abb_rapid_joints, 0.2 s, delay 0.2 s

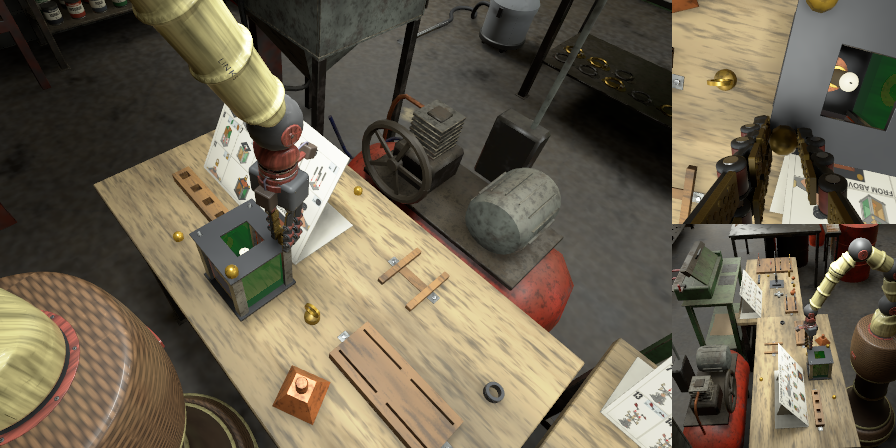R joints 10 8 40 105 1 27 164, 482 -76 198, 1 0 -100, -10 100 0, 23. Torso joints 351. Camera 139 -424 863, 51 34 -79, 61 -79 6
MoveAbsJ [10.0,7.9,39.7,104.7,0.7,27.2,163.8], vmax, fine, tool0;
g_MoveTo 23.2;
Set_torso [351.5];

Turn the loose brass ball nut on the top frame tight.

MoveAbsJ [10.2,7.9,39.7,104.7,0.4,27.3,164.1], vmax, fine, tool0;
g_MoveTo 35.2;
